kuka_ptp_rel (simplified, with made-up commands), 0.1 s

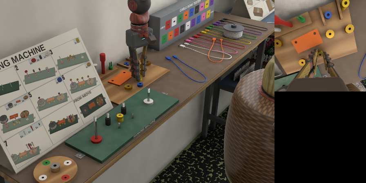R joints 1 24 27 96 0 32 20, 585 -5 41, 0 0 -100, -35 -94 0, 19. Torso joints 254. Base. Camera -178 1136 761, 48 -71 -51, -83 -56 0

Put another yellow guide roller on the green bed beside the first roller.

PTP_REL {A1 0.04, A2 -0.36, A3 -0.10, A4 0.19, A5 0.00, A6 0.27, A7 -0.04}
GRIP(0.2)
